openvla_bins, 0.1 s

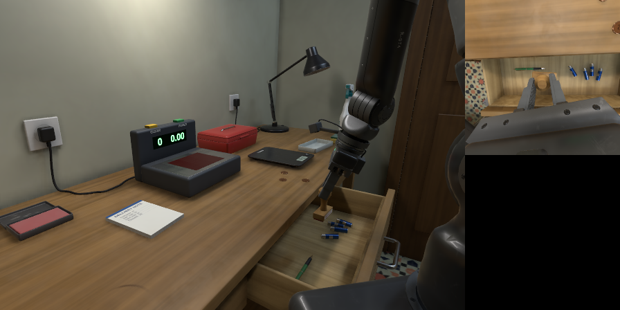R 228 89 680, -30 86 40, 38 -28 88, 28. Camera 480, 0 -96 -29

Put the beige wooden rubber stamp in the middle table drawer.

140 137 137 128 128 128 1
